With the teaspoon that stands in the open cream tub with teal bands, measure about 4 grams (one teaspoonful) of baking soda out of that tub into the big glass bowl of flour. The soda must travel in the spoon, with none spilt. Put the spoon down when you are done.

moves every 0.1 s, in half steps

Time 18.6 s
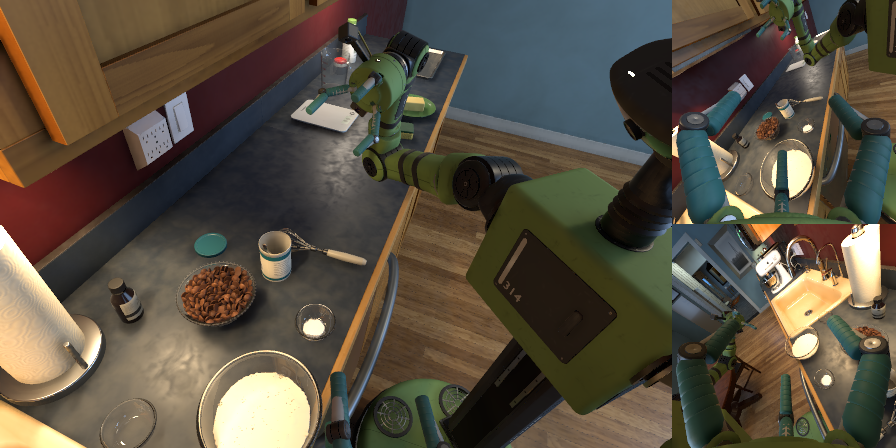C544 R507574381446519418417504555102e539632443 L514597287494507600600500506102e573634234

hold
R500494500 L500494500
R500480500e500480500 L500480500e500482500
R500462500e500462500 L500462500e500462500
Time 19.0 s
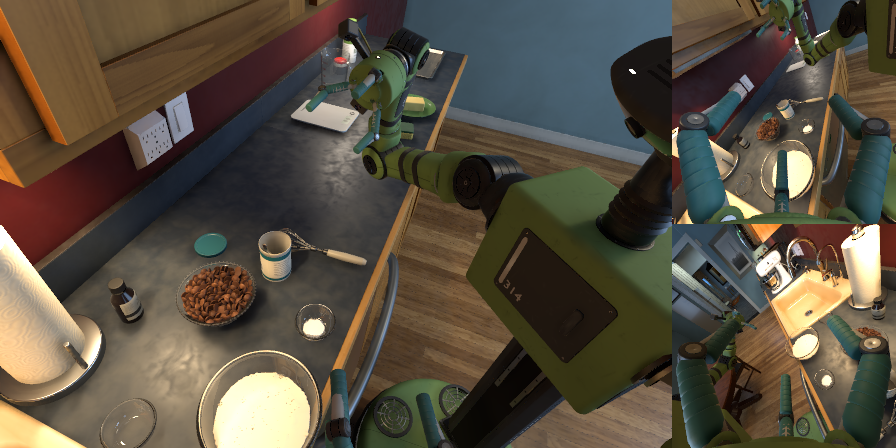C544 R506572381446519418417504555102e539631444 L513594287494507600600500506102e573634234

R500448500e500448500 L500448500e500448500
R503442500e500442503 L500444500e499444498
R500444500e500442503 L500444500e499446498
R500454500e500454500 L500454500e500452500
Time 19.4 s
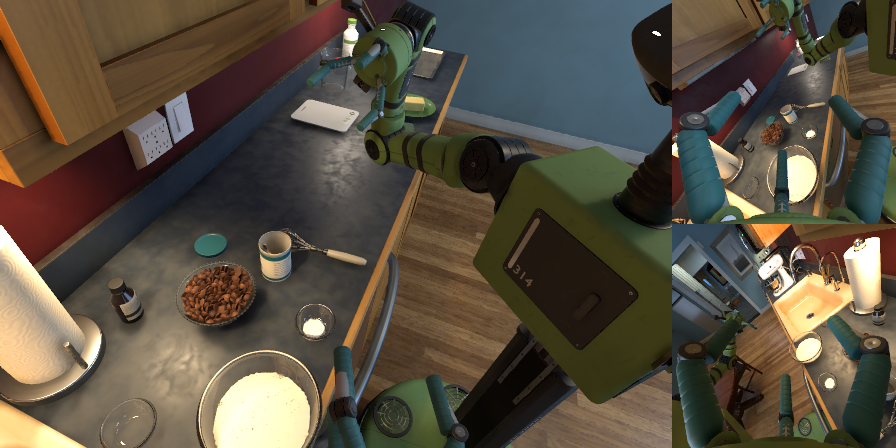C544 R507562381446519418417504555102e539620444 L513584287494507600600500506102e572624234

R500472500e501472494 L500470500e504466502
R500488500
hold
hold
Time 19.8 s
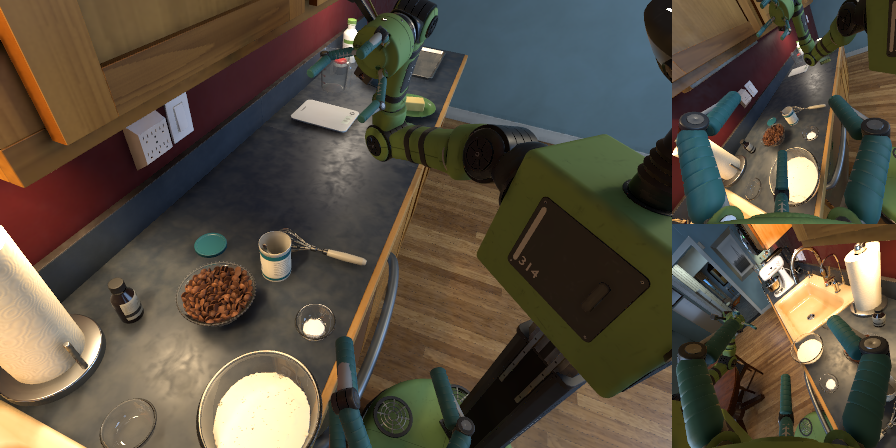C544 R507559381446519418417504555102e539617443 L514582287494507600600500506102e573619234

hold
hold
R500500500500500497460
R502506496503502487460
R504516492504506473460
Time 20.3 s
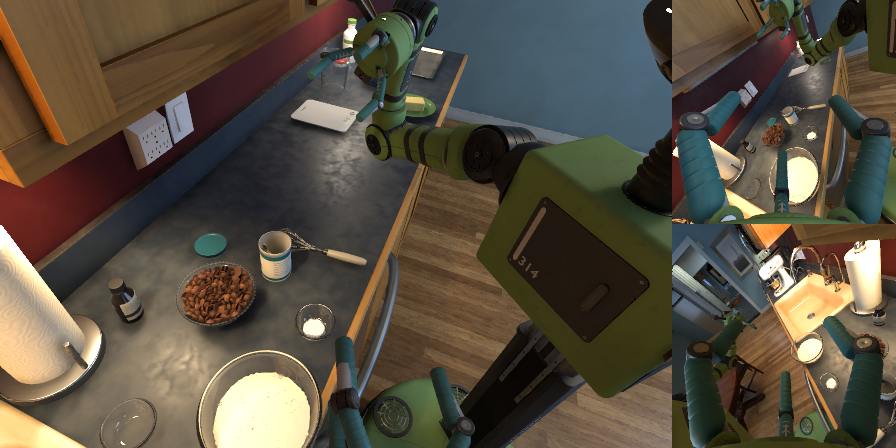C544 R507560381446520418417505556087e539616444 L513582287494507600600500506102e573619234

R504528486509512457460
R502538483511516444470
R496548480515522433500
R489556480517528429500
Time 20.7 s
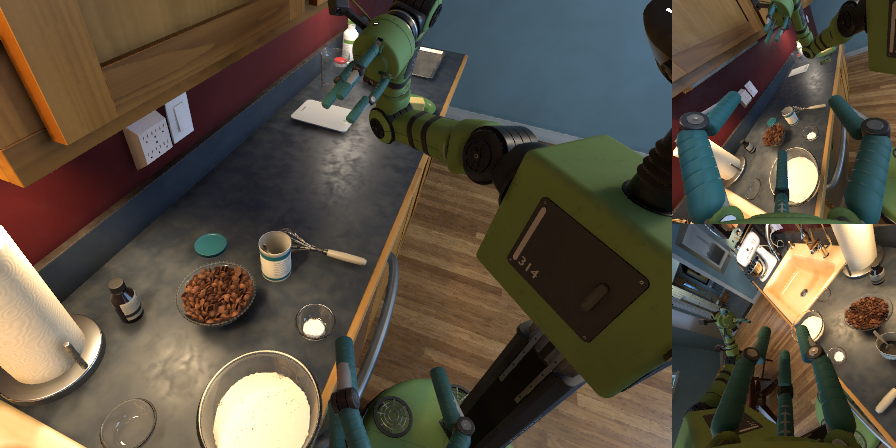C544 R507566378449542425428527564035e541606449 L514582287494507600600500506102e573619234

R482562481519534428500
R473568483518540431500
R466574487521544434500
R461578488523548437500
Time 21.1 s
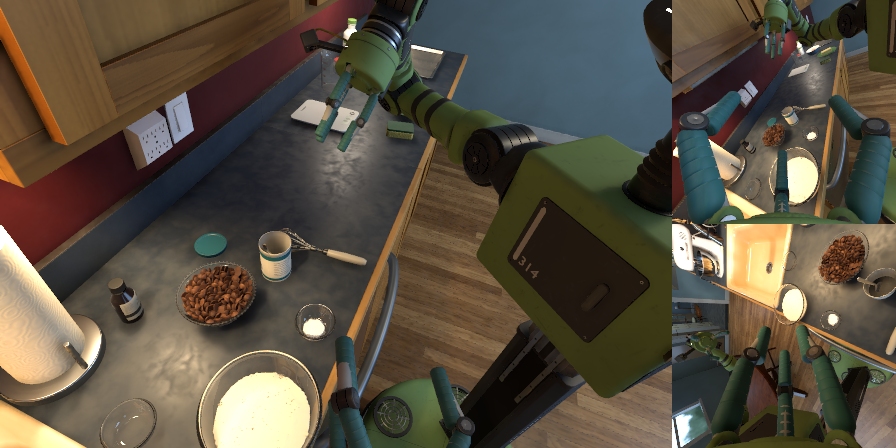C544 R502578375459571443462544581035e542589452 L514582287494507600600500506102e573619234

R457580491524550441500
R451584494527552444500
R445588496529556450500
R442592498532558453500e460392442
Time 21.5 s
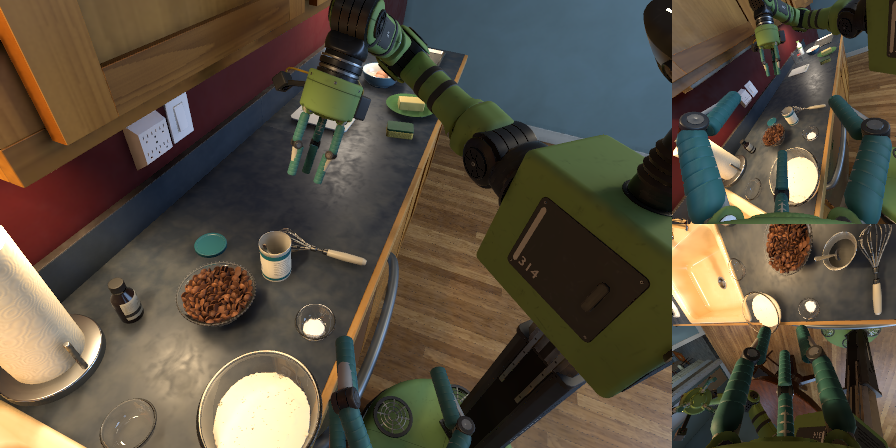C544 R494594373475591468507535593035e539569448 L514582287494507600600500506102e573619234

R439596501534560459500e446404425
R439598504536562462500e434418407
R437602508540562467500e425434393
R439604511541562471500e422456383
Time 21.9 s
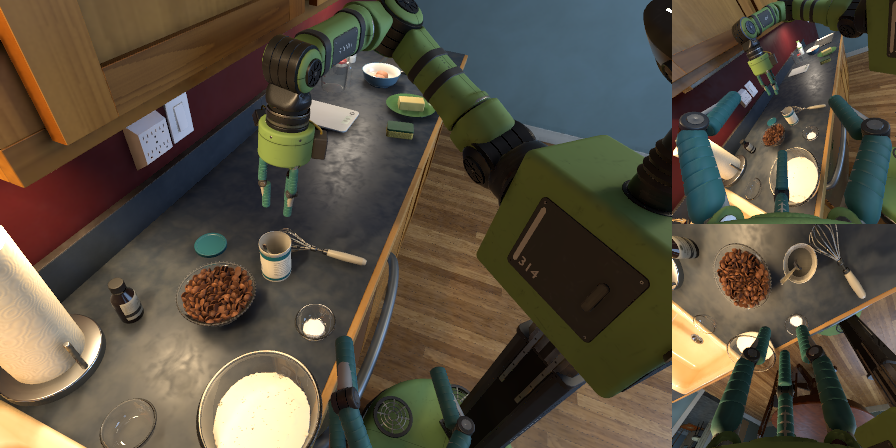C544 R483612374494600497549506587035e527553432 L514582287494507600600500506102e573619234

R447598515542556479500e426480387
R456588515537548485500
R469570515528534490500
R480554514519522495500
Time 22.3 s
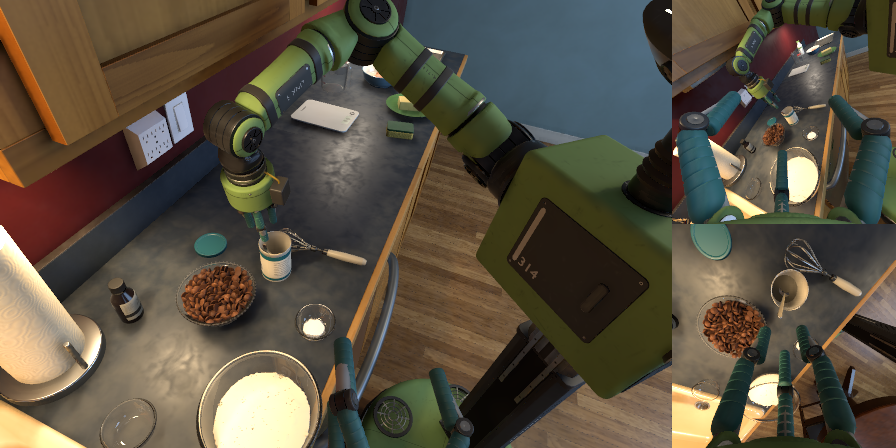C544 R474629377509597521572479566035e515551413 L513582287494507600600500506102e573619234

R490530510509512498500
hold
hold
hold
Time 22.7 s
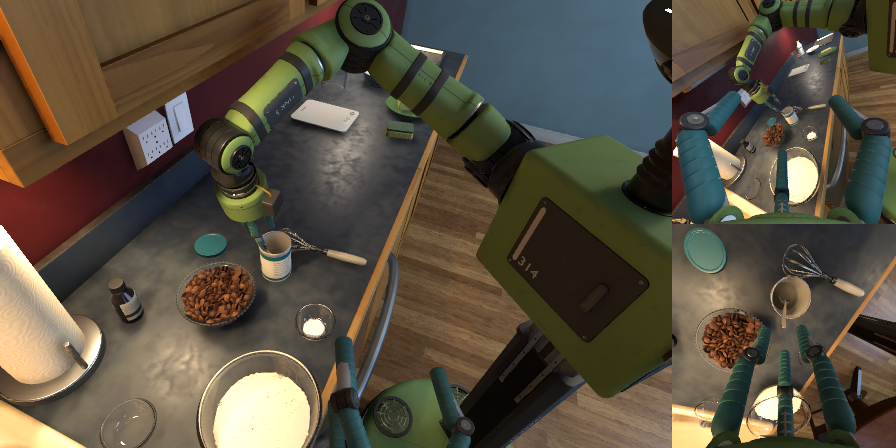C544 R473632378511596524576476561035e513552410 L513582287494507600600500506102e573619234

hold
R500514503
R502528506500502503500
R503544510
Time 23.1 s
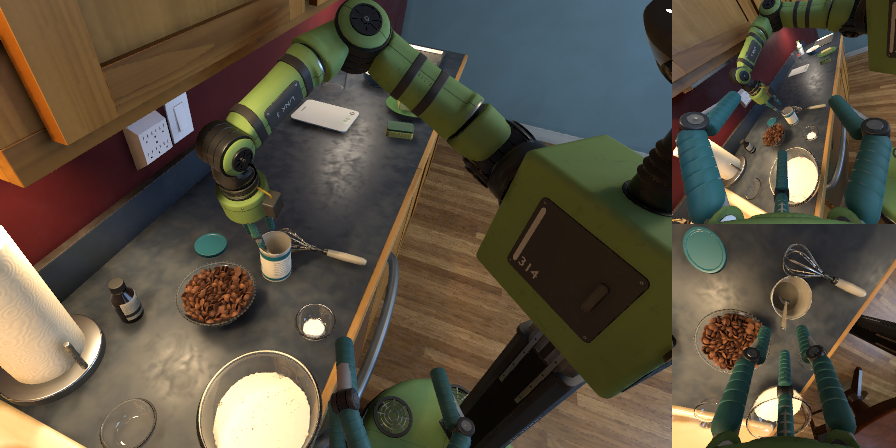C544 R473635378511596524576476561035e513553411 L513582287494507600600500506102e573619234

R503548510501502504500
R502548509
R502542509500500503493
R501532507
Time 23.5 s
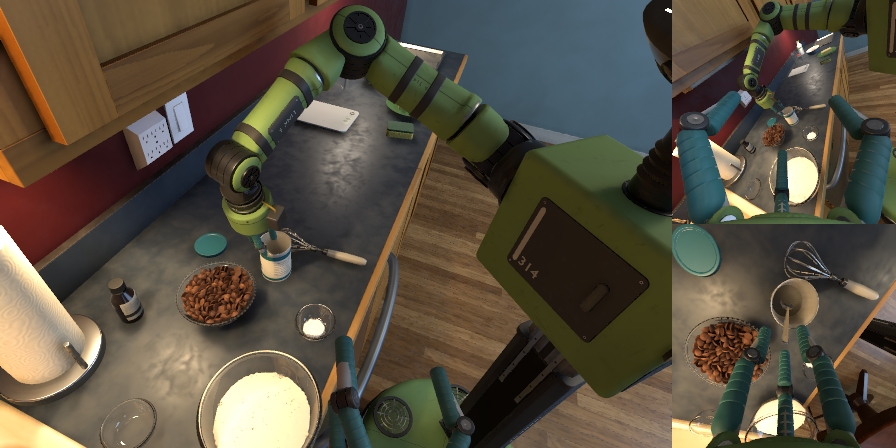C544 R473643380509597524577477560031e511556411 L513582287494507600600500506102e573619234

R501520504
R501510502
R501504502
hold
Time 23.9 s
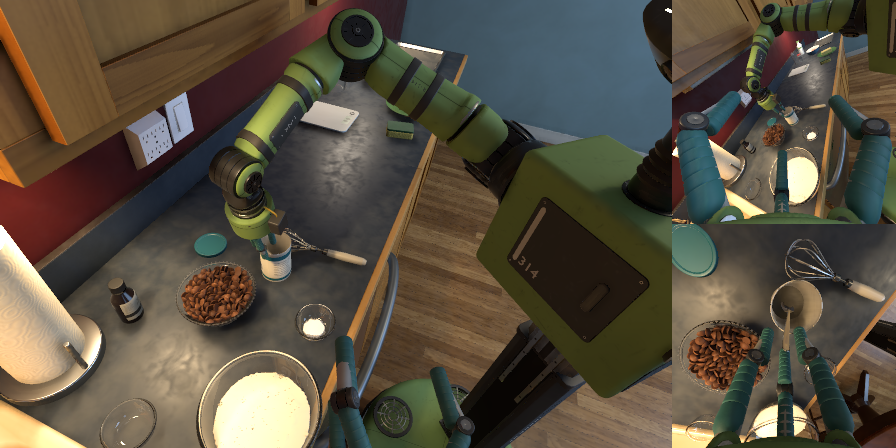C544 R474646381509597524577478560028e511557411 L513582287494507600600500506102e573619234

R500500500500500500472
hold
hold
hold
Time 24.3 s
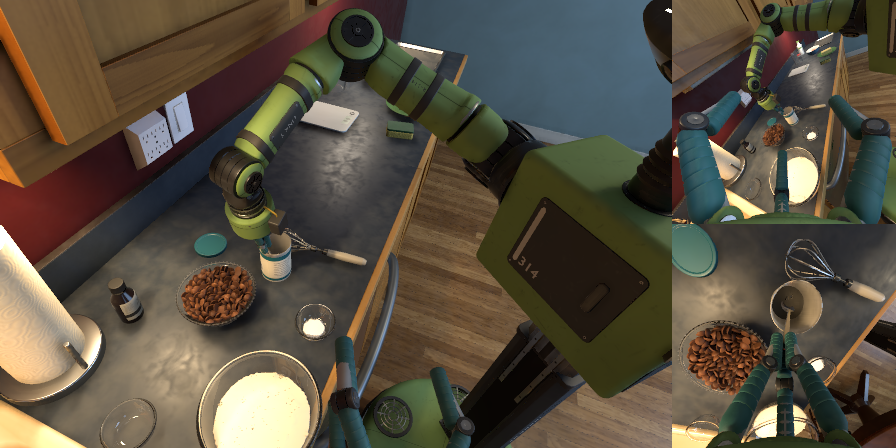C544 R474646381509597524577478560004e511557411 L513582287494507600600500506102e573619234

hold
hold
hold
hold
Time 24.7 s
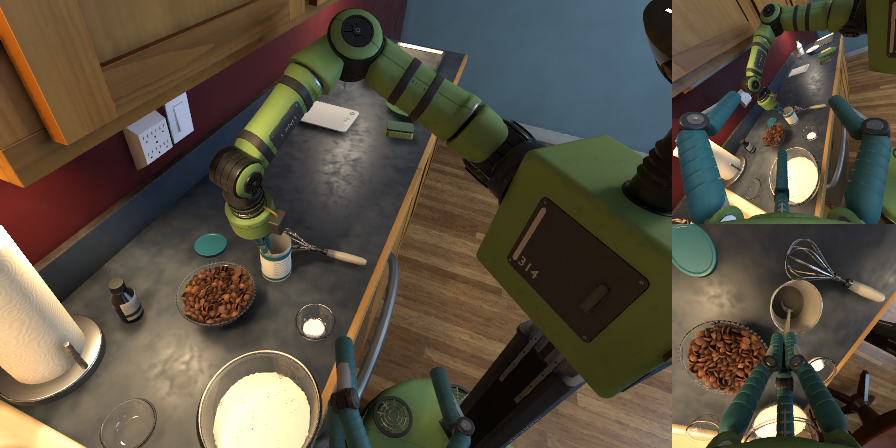C544 R474646381509597524577478560004e511557411 L513582287494507600600500506102e573619234

hold
hold
hold
hold
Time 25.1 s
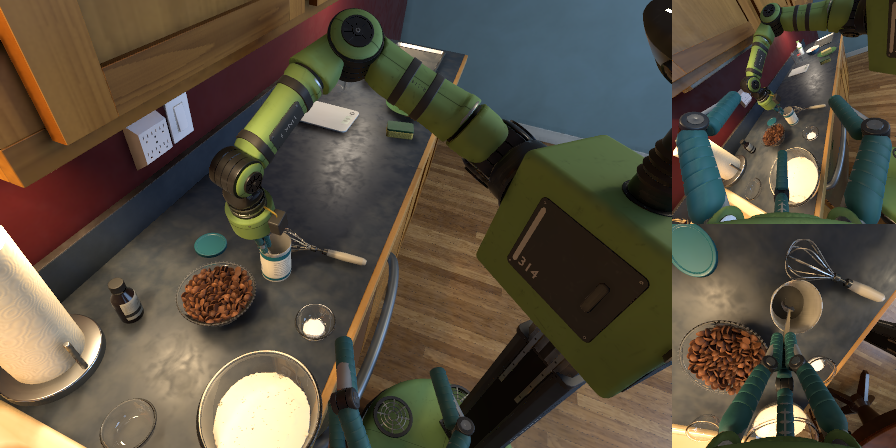C544 R474646381509597524577478560004e511557411 L513582287494507600600500506102e573619234

hold
hold
hold
hold
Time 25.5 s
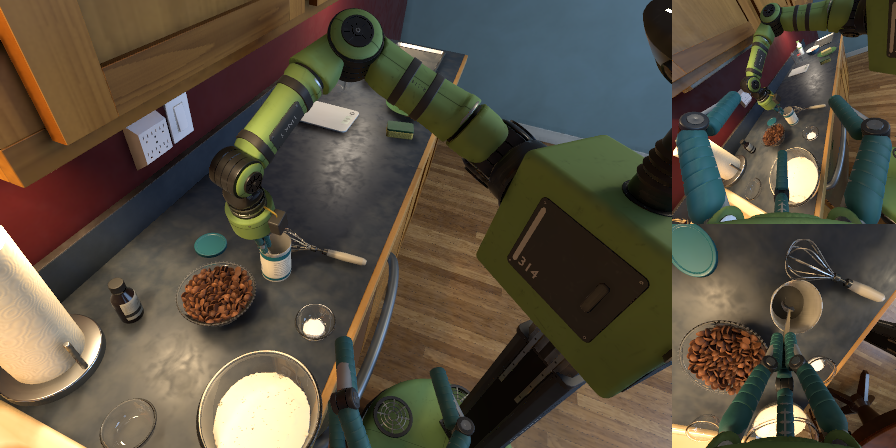C544 R474646381509597524577478560004e511557411 L513582287494507600600500506102e573619234

hold
hold
hold
hold
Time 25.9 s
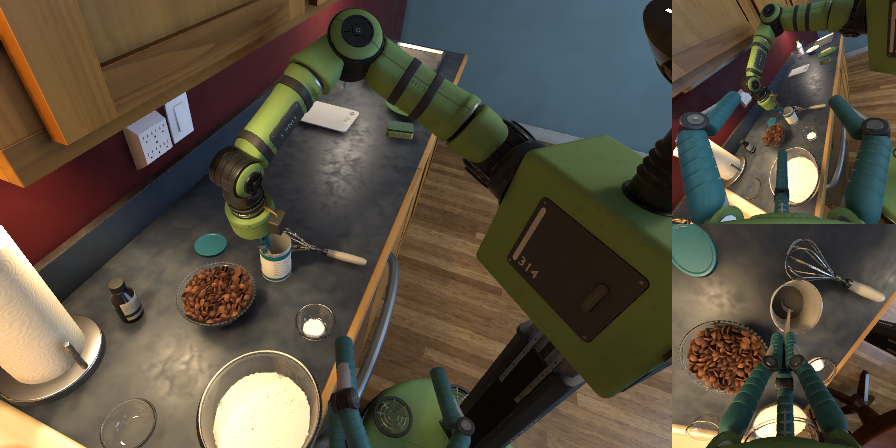C544 R474646381509597524577478560004e511557411 L513582287494507600600500506102e573619234

hold
hold
hold
R507496499498482501500e506500513
